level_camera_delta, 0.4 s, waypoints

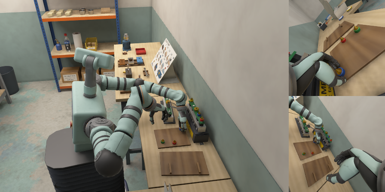R 55 667 802, 0 100 0, 90 0 44, 42, tips 13 12 105, 18 66 105, 3 67 105. L 225 979 1098, 0 100 0, -22 0 97, 33, tips 13 -16 104, 18 -62 105, 4 -62 105. Base. Camera 1002, -1 55 83, 100 1 0

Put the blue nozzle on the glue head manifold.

R500500500500500500501t500499500i500500500m500500500 L500500500500500500484t499492500i499506500m500506500
